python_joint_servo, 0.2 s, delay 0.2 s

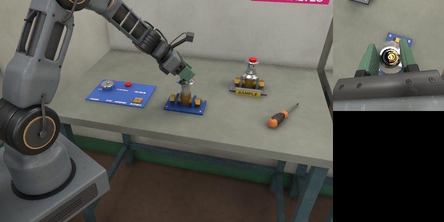R joints -8 27 107 -74 32 -74, 606 -23 962, 57 -44 -69, -61 -80 0, 39. Torso joints 476. Base. Camera -95 -588 1430, 59 57 -57, 68 -73 -2
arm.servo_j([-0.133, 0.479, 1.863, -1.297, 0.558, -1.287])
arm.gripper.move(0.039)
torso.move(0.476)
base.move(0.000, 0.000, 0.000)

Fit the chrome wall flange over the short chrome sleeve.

arm.servo_j([-0.133, 0.490, 1.864, -1.318, 0.554, -1.264])
arm.gripper.move(0.029)
